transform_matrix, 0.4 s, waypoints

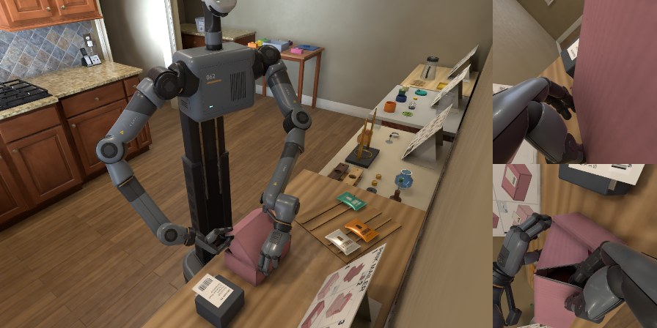R 409 -184 141, 8 98 17, 47 11 -88, 0, tips 14 32 123, 23 46 122, 6 47 123, -14 43 56. L 555 -119 71, 8 -1 -100, -39 92 -3, 50, tips 16 -13 123, 27 -80 125, 6 -80 125, -13 -40 66. Base. Camera 1124 -607 971, -69 48 -54, 58 82 -2
right matrix: 0.880 0.468 0.085 0.409 -0.155 0.113 0.981 -0.184 0.450 -0.876 0.172 0.141; gripper: 0.000; thumb: 0.014 0.032 0.123; index: 0.023 0.046 0.122; middle: 0.006 0.047 0.123; ring: -0.014 0.043 0.056
left matrix: -0.917 -0.392 0.075 0.555 -0.393 0.919 -0.005 -0.119 -0.067 -0.034 -0.997 0.071; gripper: 0.050; thumb: 0.016 -0.013 0.123; index: 0.027 -0.080 0.125; middle: 0.006 -0.080 0.125; ring: -0.013 -0.040 0.066
base: 0.000 0.000 0.000

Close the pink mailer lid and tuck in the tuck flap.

right matrix: 0.894 0.438 0.094 0.415 -0.154 0.104 0.983 -0.181 0.420 -0.893 0.161 0.138; thumb: 0.021 0.056 0.114; index: 0.023 0.046 0.121; middle: 0.006 0.033 0.114; ring: -0.013 0.043 0.056
left matrix: -0.915 -0.395 0.074 0.553 -0.397 0.918 -0.006 -0.122 -0.066 -0.035 -0.997 0.071; thumb: 0.021 -0.013 0.123; index: 0.026 -0.080 0.125; ring: -0.013 -0.040 0.067
